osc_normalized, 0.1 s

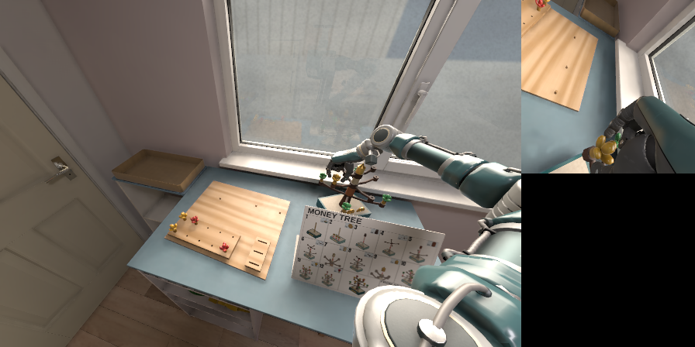R 428 -574 1155, -2 -2 -100, 91 40 -3, 20, tips 15 22 124, 15 71 126, 6 43 72, -10 40 61, -21 39 57. Base. Head -30 40. Camera 125 -50 1616, 66 -38 -64, -50 -87 0

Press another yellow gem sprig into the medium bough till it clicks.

[-0.003, -0.004, 0.015, 0.000, 0.000, 0.000, 0.58, 0.000, 0.000, 0.000, 0.000, 0.000, 0.000, 0.000, 0.000, 0.000, 0.000, 0.004, 0.006, 0.000, 0.000, 0.000, 0.000, 0.000, 0.000, 0.000, 0.000]
